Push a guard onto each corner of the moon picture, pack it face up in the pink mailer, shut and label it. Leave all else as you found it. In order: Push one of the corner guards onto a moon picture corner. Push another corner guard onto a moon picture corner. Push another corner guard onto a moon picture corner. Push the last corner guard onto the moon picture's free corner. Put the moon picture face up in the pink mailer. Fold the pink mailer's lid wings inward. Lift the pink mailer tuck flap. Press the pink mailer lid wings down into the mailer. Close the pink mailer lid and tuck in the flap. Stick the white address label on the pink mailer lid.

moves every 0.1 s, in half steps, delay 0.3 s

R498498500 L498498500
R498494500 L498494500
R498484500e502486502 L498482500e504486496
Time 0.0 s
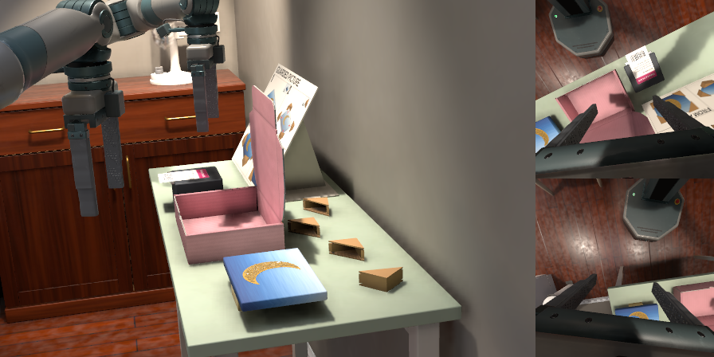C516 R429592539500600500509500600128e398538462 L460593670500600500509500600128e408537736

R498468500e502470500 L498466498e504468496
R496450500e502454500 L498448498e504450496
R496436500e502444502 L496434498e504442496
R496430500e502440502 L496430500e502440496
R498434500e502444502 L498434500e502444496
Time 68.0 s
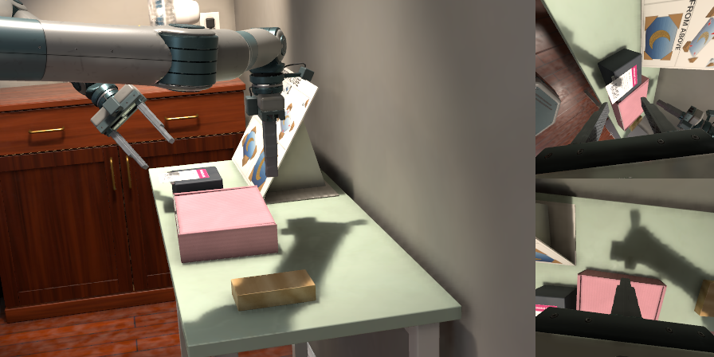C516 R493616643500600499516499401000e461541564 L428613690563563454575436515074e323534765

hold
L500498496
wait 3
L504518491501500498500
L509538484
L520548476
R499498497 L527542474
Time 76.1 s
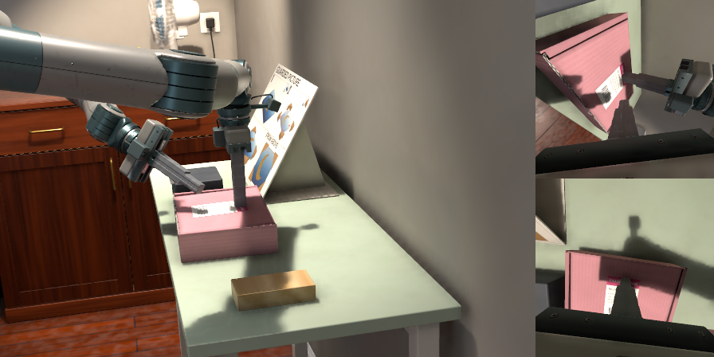C516 R476630640500600500516500401000e461551557 L461620635576546454555417509000e376578743

L506534500
L478522496
L454510490
L434508487
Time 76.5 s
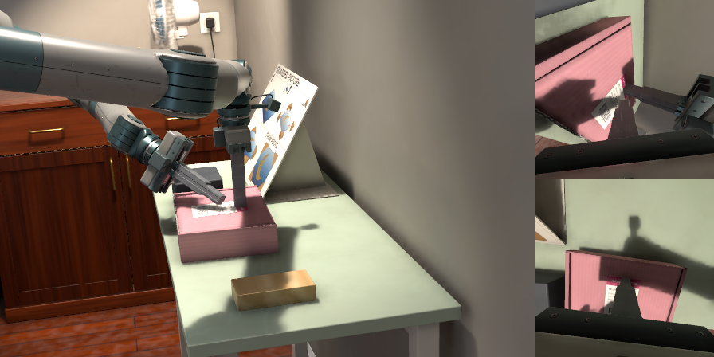C516 R476630640500600500516500401000e461551557 L467628637576546454555417509000e377580741

L430508487
L445508491
hold
hold
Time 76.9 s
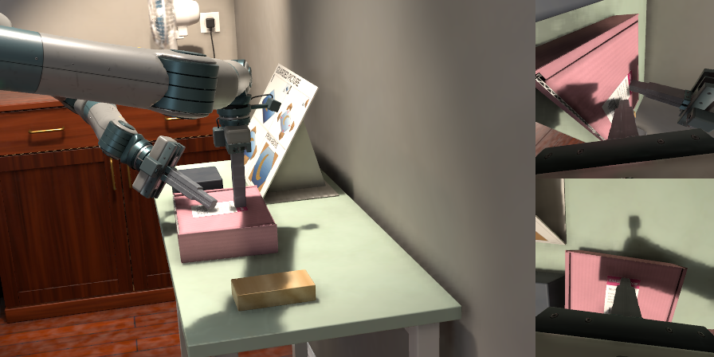C516 R476630640500600500516500401000e461551557 L459628635577544455553416509000e372584741

hold
hold
R504486500 L487484495e512482507
R511464500500500500513 L483462493500500504513e517474511
R524438499 L483440489e524470510
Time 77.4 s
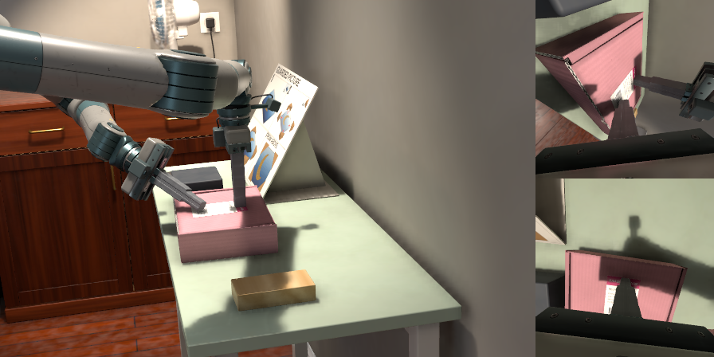C516 R476630640500600500516500401000e461551557 L457628635577544454554416509000e370584742

R533418494501500498529 L488426482500500500526e533468504
R546408488 L491420473e542472497
R555404487502500501521 L494416465500500500521e551474490
R560400485 L496414462
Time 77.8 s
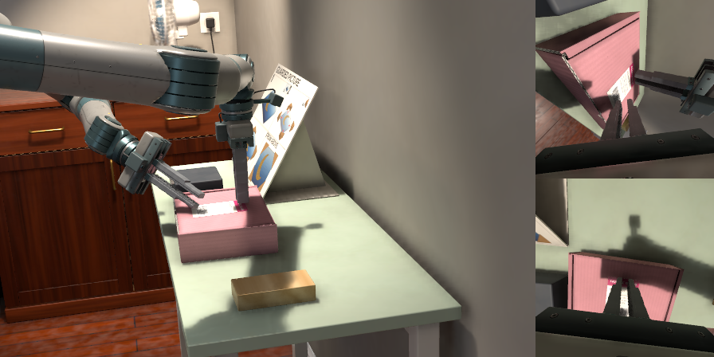C516 R479625640500600500516500401026e462546557 L455622634577546455555417509026e373581743

R560400485500500500514 L496414462500500500514
R553410487 L497424464
R543426489 L497436471
R529450492500500500500 L497456480
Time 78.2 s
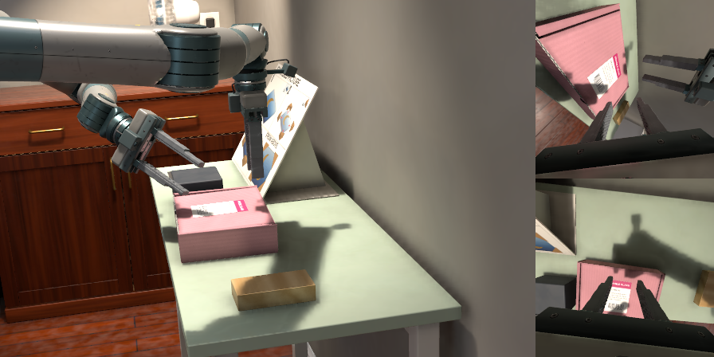C516 R488609638500600500516501401067e463537557 L454608629577545454555417509068e382577741

R515472495 L499474487
R506486496
hold
hold
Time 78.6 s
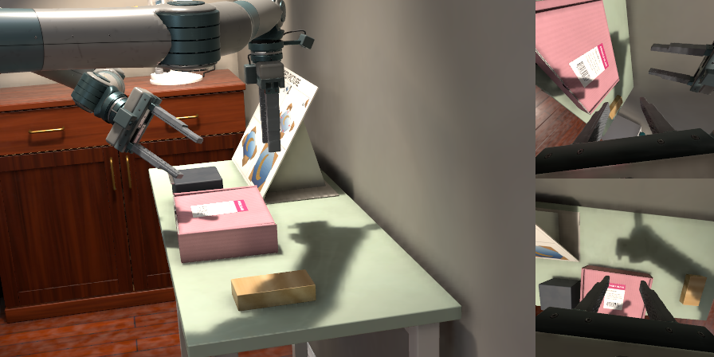C516 R495597637500600500516500401069e464531558 L454599625577545454555417509070e388574738

hold
hold
hold
hold
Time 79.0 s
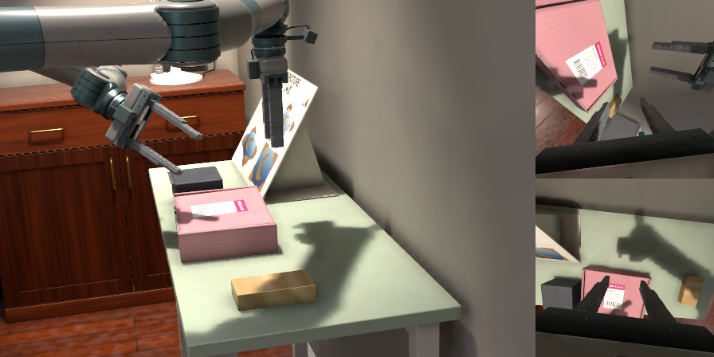C516 R496596637500600500516500401069e464531558 L454598624577545454555417509070e389574738

hold
hold
hold
hold
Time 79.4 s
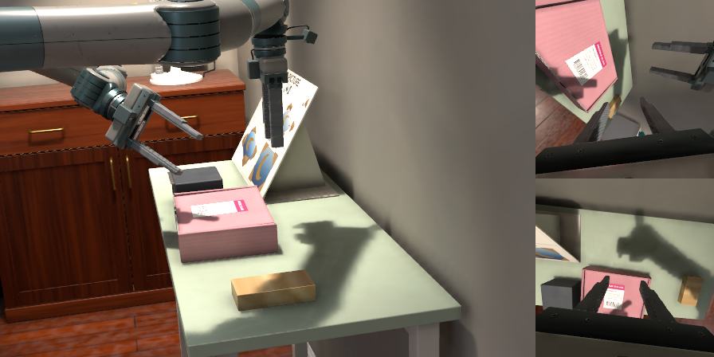C516 R496596637500600500516500401069e464531558 L454598624577545454555417509070e389574738

hold
hold
hold
hold
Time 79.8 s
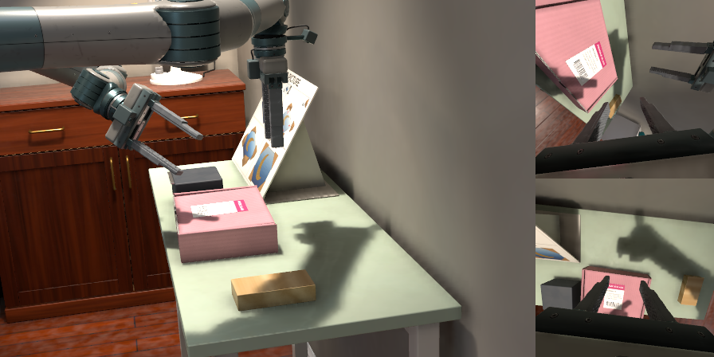C516 R496596637500600500516500401069e464531558 L454598624577545454555417509070e389574738

done
